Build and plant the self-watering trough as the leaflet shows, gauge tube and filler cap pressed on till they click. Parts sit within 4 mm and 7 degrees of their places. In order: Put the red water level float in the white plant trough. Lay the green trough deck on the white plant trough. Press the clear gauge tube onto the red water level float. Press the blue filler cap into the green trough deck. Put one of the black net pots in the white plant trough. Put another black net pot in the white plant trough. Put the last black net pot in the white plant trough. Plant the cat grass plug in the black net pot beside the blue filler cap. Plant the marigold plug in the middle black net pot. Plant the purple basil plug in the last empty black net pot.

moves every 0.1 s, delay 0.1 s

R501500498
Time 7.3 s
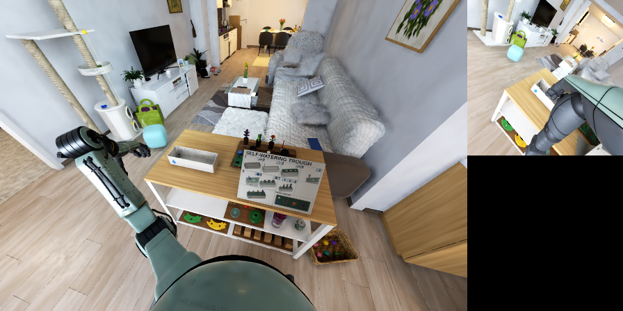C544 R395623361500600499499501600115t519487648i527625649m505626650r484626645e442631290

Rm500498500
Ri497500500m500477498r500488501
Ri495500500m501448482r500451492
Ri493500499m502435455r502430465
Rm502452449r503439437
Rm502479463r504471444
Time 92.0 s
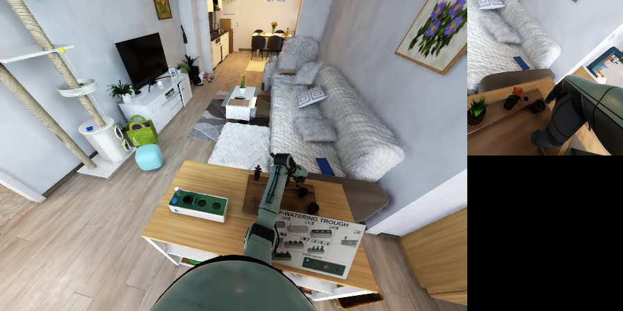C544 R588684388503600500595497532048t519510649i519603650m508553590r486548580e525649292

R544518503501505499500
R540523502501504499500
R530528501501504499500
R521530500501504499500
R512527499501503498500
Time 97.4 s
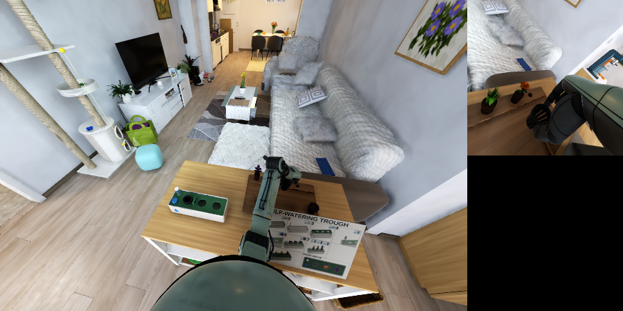C544 R571683384504600502593496537031t520522648i519590650m508554576r486552568e516656285

R448501492499495501500
R448503491500495500500
R447504491500495500500
R447504491499496501500
R448504492499496501500
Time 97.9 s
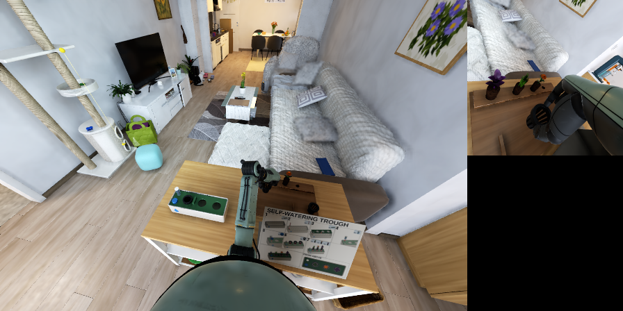C544 R542684380504600502589495545031t520522648i519590650m508554576r486552568e505661277

R447504492500495501500
R447504491500495501500
R447504491499495501500
R447503492499495501500
R448503492500495501500
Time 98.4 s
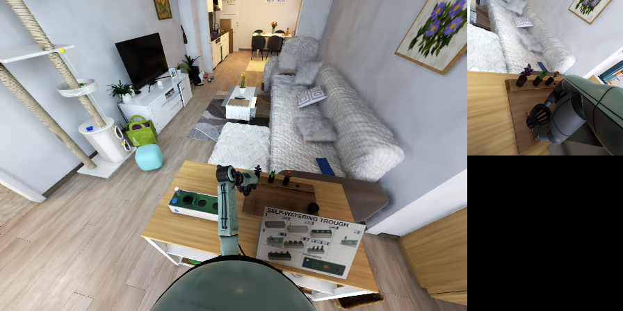C544 R516685376504600502585496552031t520522648i519590650m508554576r486552568e498663272

R448503491500496501500
R448502491499496500500
R447501491499495500500
R447502492500495501500
R448503492500495501500
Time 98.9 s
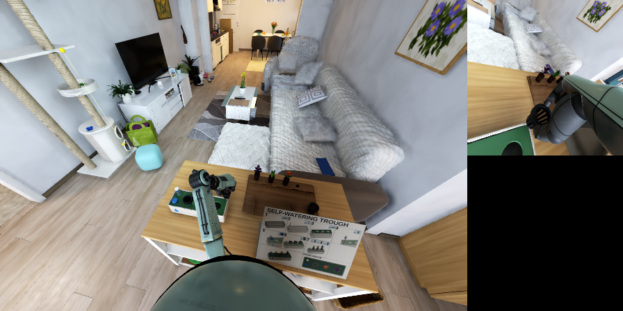C544 R484686371504600502580495560031t520522648i519590650m508554576r486552568e488663270

R448504491500495501500
R450506491500495501500
R455508492499496501500
R466510494499497501500
R480511497500497501500
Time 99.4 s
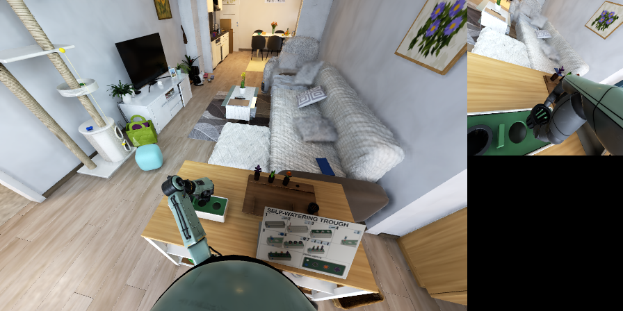C544 R458690367503600502575496566031t520522648i519590650m508554576r486552568e480661270

R491508498
hold
hold
R500501499
hold
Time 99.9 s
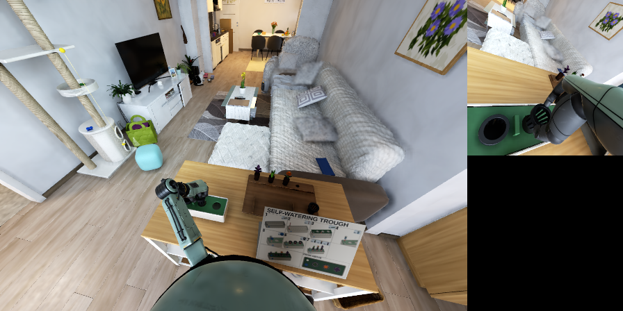C544 R454692366503600502573496568031t520522648i519590650m508554576r486552568e479661269

R500502499
R500506499
R501513499
R500521498
R500524498
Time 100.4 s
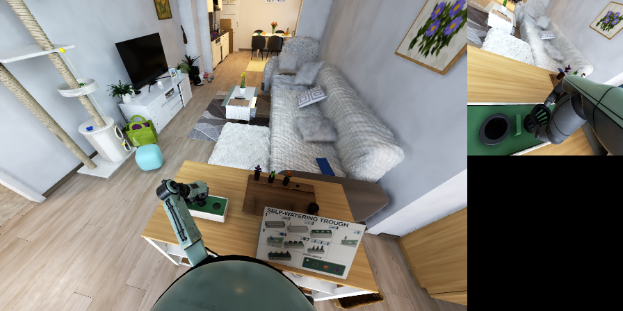C544 R454696367502600502573497568031t520522648i519590650m508554576r486552568e480662268

R500522498500500500500
R500517499
R500511499
R500506499
R500503498
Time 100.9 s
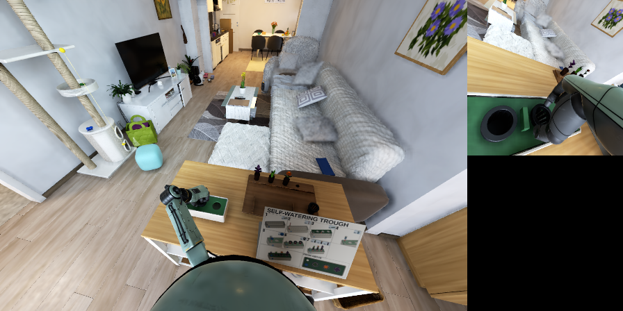C544 R454706367502600502573497568031t520522648i519590650m508554576r486552568e481662267

hold
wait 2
Rt500506499i501493499
R500501499t501500500i500499500
Rt500499500i500501500
R500499499
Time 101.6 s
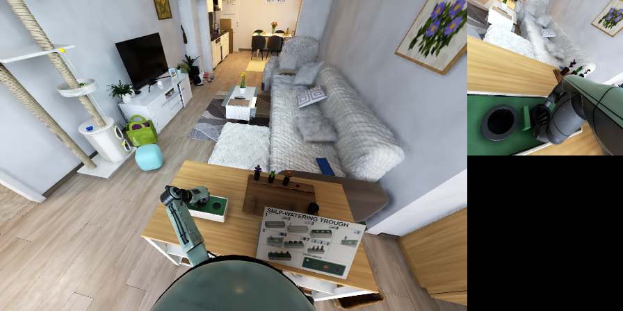C544 R454707366502600502573497568032t520521648i519591650m508554576r486552568e481662267

R500493499t499500500i500501500
R502487499t500499500i500501500
R510482498500503500500t500495500i500505500m500500501r500500501
R521479498500506500500t500491500i500509500m500499506r500498505
R536481498500508500500t500491500i500509500m500498509r500497508
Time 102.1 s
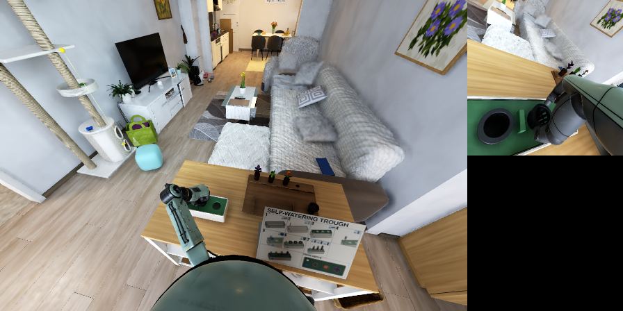C544 R457700366502600502576497565038t520517649i519595650m508554576r486552568e482662268

R547485497499510499500m500498509r500497508
R552488497499511499500t500498500i500502500m500500507r500499506
R554491498500511499500m500501505r500499504
R554493497500511499500
R553495497500511499500
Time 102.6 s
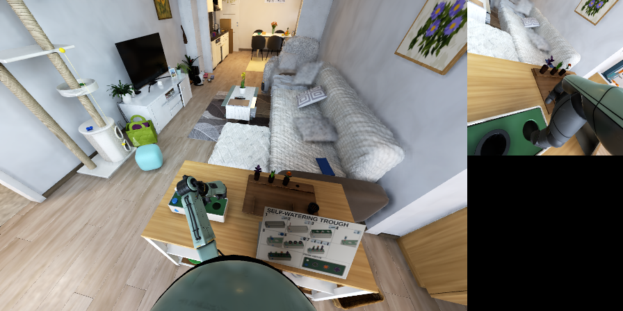C544 R481693366502600501586497552048t519510649i519603650m508552588r487549578e488664267

R554496498500511499500m500500501r500500501
R554496498500511499500
R554496497500512499500
R554496497500512499500
R554495498500511499500
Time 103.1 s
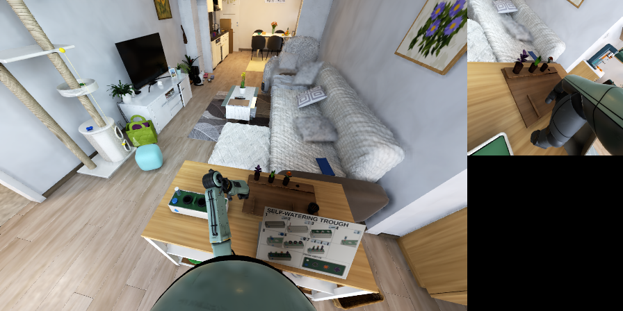C544 R511690365502600501595497532048t519510649i519603650m508552590r487548580e496664268

R554495498500511499500
R554495498500511499500
R554495498500511499500
R553495498501511499500
R554494498501511498500
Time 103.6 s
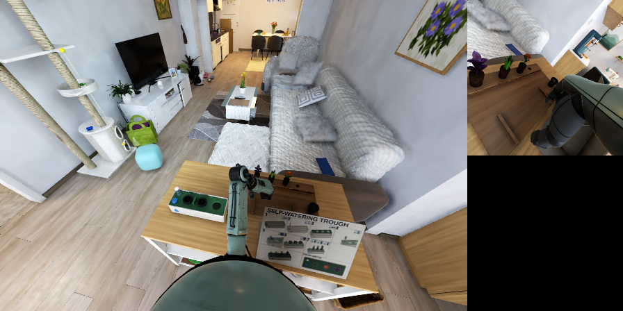C544 R544687365502600500600498509048t519510649i519603650m508552590r487548580e506662275

R554495497500511498500
R554496498500511499500
R554498498500511499500
R554499498500511499500
R554500498500511499500
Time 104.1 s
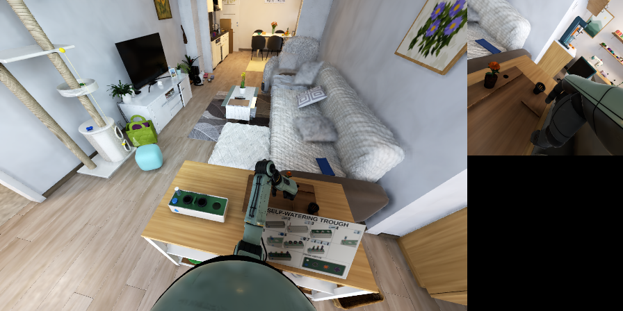C544 R574685364503600499599497488048t519510649i519603650m508552590r487548580e518656284

R554503497500511499500
R553507497501511499500
R552511498501511499500
R548516498500511499500
R543520498500510499500
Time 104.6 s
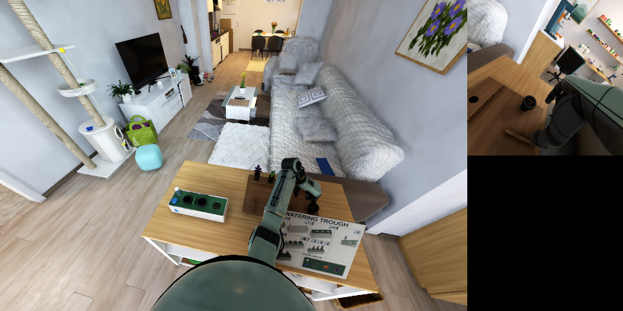C544 R603688364503600498594497467048t519510649i519603650m508552590r487548580e533646293

R533522498501508499500
R522523498501507499500
R517523497501507499500
R510520497501505499500
R504517498500503499500
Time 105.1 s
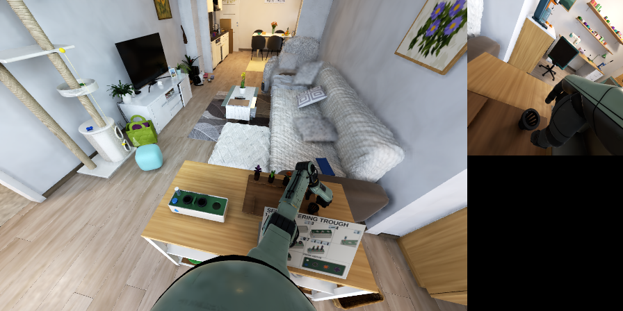C544 R618700363502600498589497454048t519510649i519603650m508552590r487548580e541638299

R500510498500502499500
R498503497
hold
hold
R499503498
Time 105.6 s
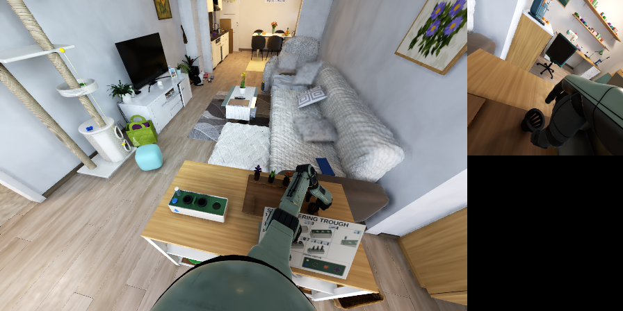C544 R620705363503600497587496451048t519510649i519603650m508552590r487548580e543636300

R499509498
R498513497
R498514496
R498511496
R498507495
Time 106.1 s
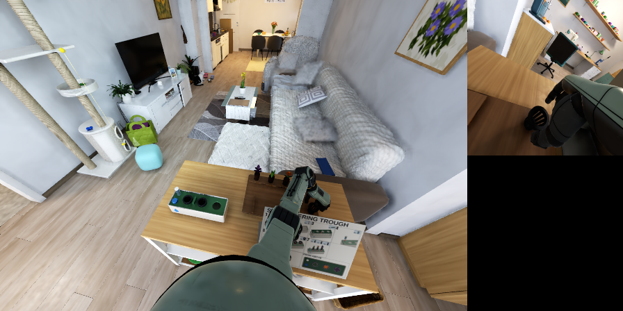C544 R620710363503600497587496451048t519510649i519603650m508552590r487548580e543634302

R497503495
hold
hold
hold
Rt500504500i500496500
R499499496t500506500i500495500
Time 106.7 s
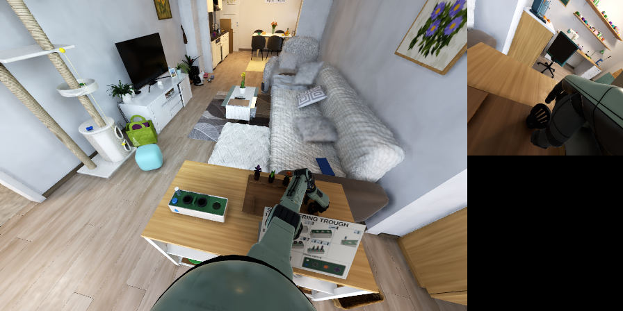C544 R619713363503600497587496451047t519510649i519602650m508552590r487548580e544633302

Ri500495500
Rt500505500i501495500
Rt500504500i501495500
Rt500504500i500495500
Rt500504500i500495500
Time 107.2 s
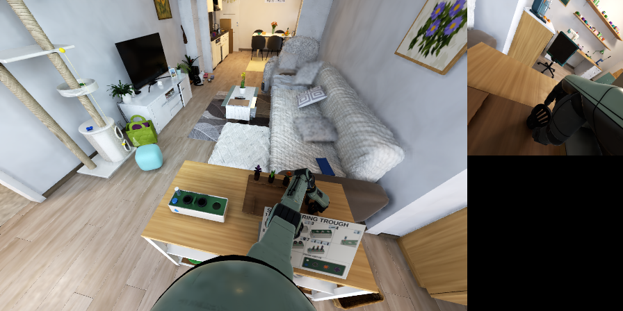C544 R620713363503600497587496451036t519518649i520594650m508552590r487548580e544632303

Rt500504500i500495500
Rt500499500i500499500
Rt501504500i501495500m500500499r500500499
Rt501509499i501491499m500499496r500500496
R497496495t501513498i501488498
R498491495m500500496r500500496
R498485496t500514498i501487498m500500496r500500497
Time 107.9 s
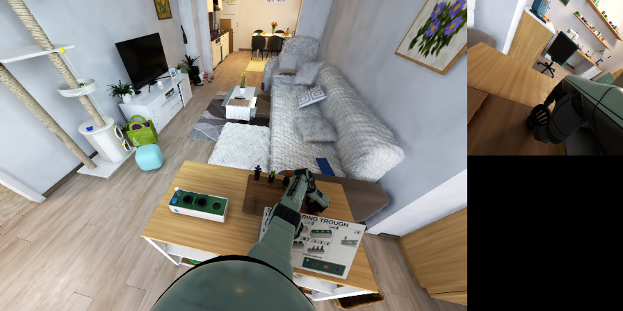C544 R620713363503600497587496451032t520520649i520590650m508552586r487548577e544633302

R496479497501498499500m500500496r500500497
R494475498500496500500m500500496r500501497
R494474499500495500500m500500496r500501497
R489473500500494500500
R480474500500493500500m500500497r500501497
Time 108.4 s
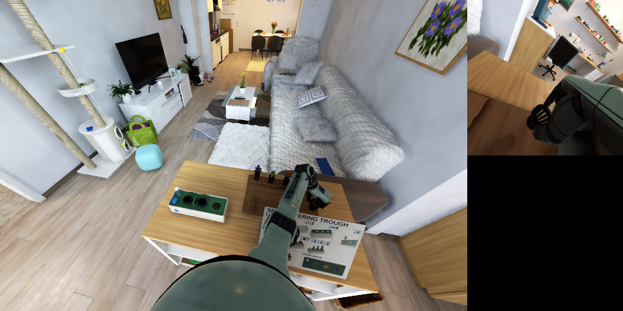C544 R617700364504600498590496456031t519521648i519590650m508552580r487549571e539641297

R473472500500493500500
R463475500499492500500m500501498r500501497
R454479500499491500500
R448485499500490500500m500502498r500502499
R446491498500489501500
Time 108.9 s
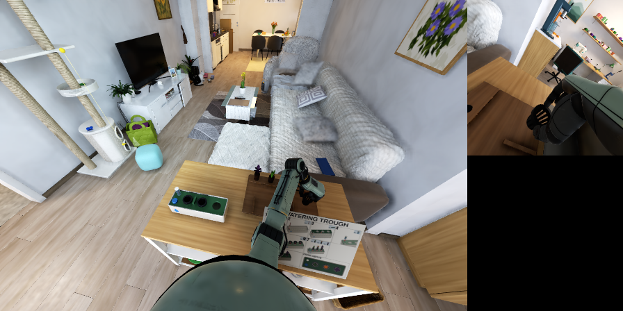C544 R598686364505600499596495471031t519521648i519590650m508553577r486550568e526651289

R445496498499489501500
R444498498499489501500
R444500497499488501500
R444502497500488501500
R444503498500488501500
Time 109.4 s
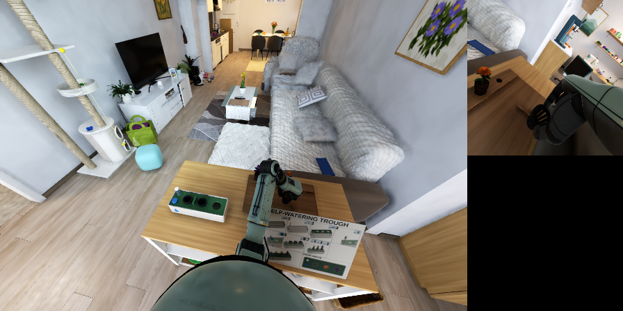C544 R568684363505600500600495492032t519521648i519590650m508554576r486552568e512659279

R444503498499488501500
R444503498499488501500
R444503499500488501500
R444502499500487501500
R444501498500487501500
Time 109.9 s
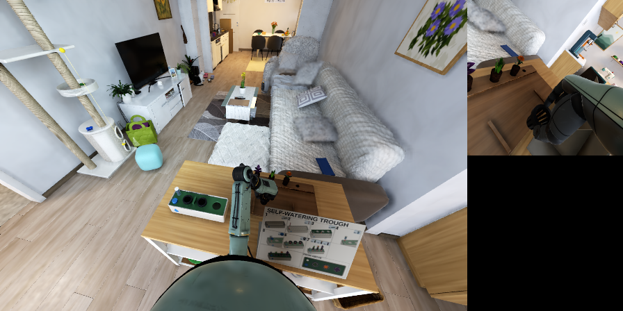C544 R540685363505600500599495513032t519521648i519590650m508554576r486552568e503663272

R444501498500487501500
R444501499499486501500
R444501499499486501500
R444501499500486501500
R444503499500486501500
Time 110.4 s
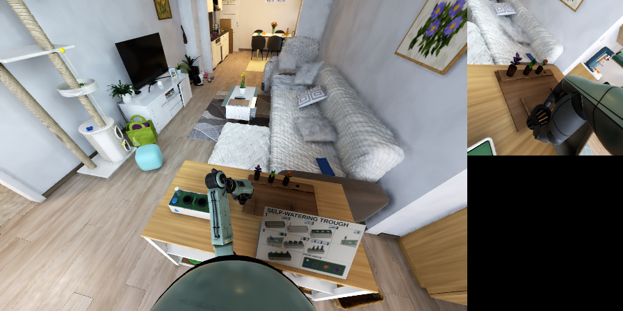C544 R507684362505600501592495540032t519521648i519590650m508554576r486552568e494665265

R444506498500486501500
R447511498500486501500
R453515499500486501500
R467515499500489501500
R482514498500493501500
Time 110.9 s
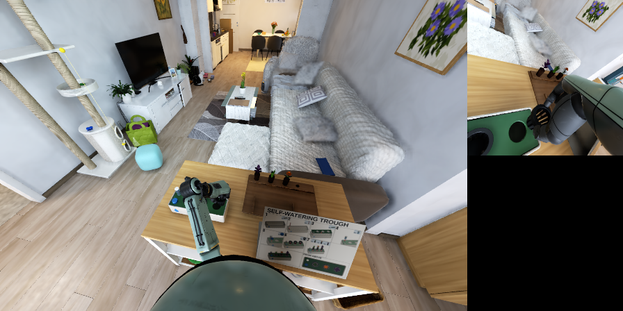C544 R479689362504600502578495562032t519521648i519590650m508554576r486552568e490665262

R492509498
hold
R499501499
hold
hold
R500504499
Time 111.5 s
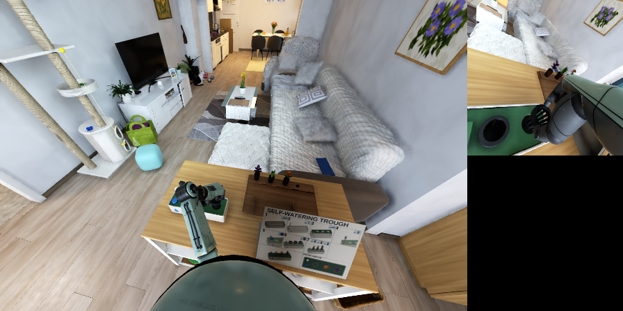C544 R476692362503600502576496565032t519521648i519590650m508554576r486552568e490665261

R500508500
R499516500
R499523500
R500524499
R500520498
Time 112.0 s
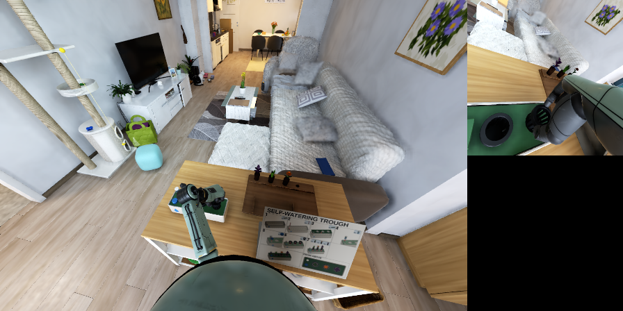C544 R476699363503600502576496565032t519521648i519590650m508554576r486552568e490666260

R500515498
R500511498
R500505499
R500502499
hold
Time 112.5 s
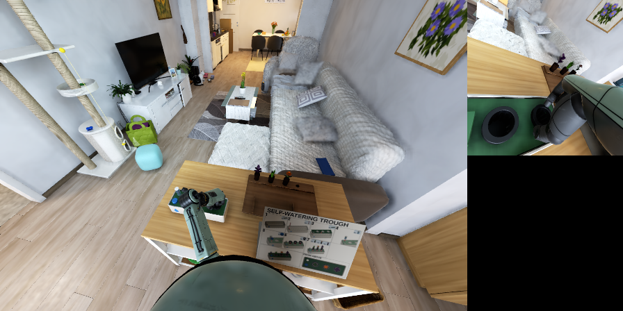C544 R476706363503600502576496565032t519521648i519590650m508554576r486552568e491666258

hold
Rt500511499i502489499
R500501499t500505500i501495500
Rt500499500i499500500
R500500499i499501500
R500495498t500499500
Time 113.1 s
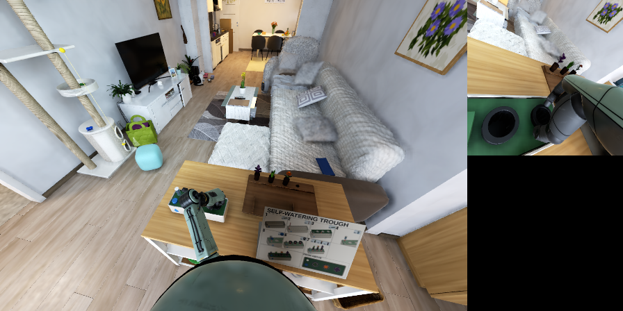C544 R476707363503600502576496565034t519519649i519591650m508554576r486552568e491666258

R500489498i500501500
R500482499t500498500i500502500
R499476499t500495500i500506500m500499503r500499502
R500479499t501491500i501510500m500498508r500498506
R500487499m500498509r500499506
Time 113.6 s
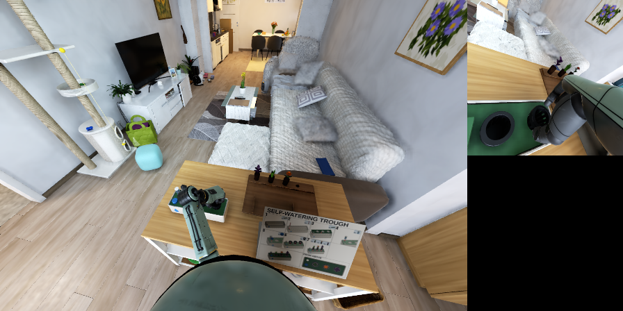C544 R476697363503600503576496565040t519516649i519596650m508553577r487551569e490666260

R500494499t500496500m500499509r500499507
Ri500501500m500500506r500499506
Rm500501504r500498505
hold
Rm500500501
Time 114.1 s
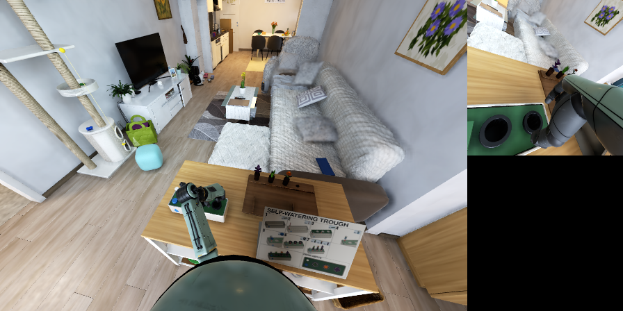C544 R476695363503600502576496565048t519510649i520602650m508552588r487549578e490665261

Rt500498500i501504500m499500505
Rt500491501i504510501m499502524
Rt500483500i507515501m498526549
Rt500481499i507518499m500564554r500500501
Rt500486498i507512498m501562535
